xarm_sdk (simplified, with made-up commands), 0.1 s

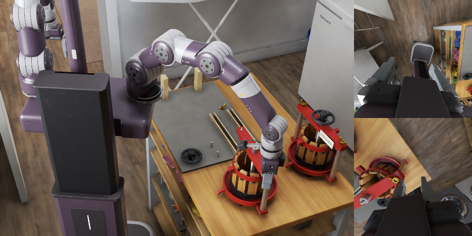R -186 -617 231, 0 -1 -100, -100 3 0, 43. L 345 225 340, 0 0 -100, 0 -100 0, 94. Base. Camera -1302 -405 1408, 77 6 -64, 8 -100 1
right.set_servo_cartesian([-186.0, -617.1, 231.4, 179.8, -0.6, -91.6])
right.set_gripper_position(392)
left.set_servo_cartesian([344.5, 225.3, 340.5, -179.9, 0.0, 0.0])
left.set_gripper_position(850)
base.move(0.0, 0.0, 0.0)

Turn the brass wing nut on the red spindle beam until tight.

right.set_servo_cartesian([-170.5, -605.2, 231.8, 179.8, -0.4, -86.2])
right.set_gripper_position(393)
left.set_servo_cartesian([344.6, 225.7, 340.4, -180.0, 0.1, 0.0])
base.move(0.0, 0.1, 0.0)
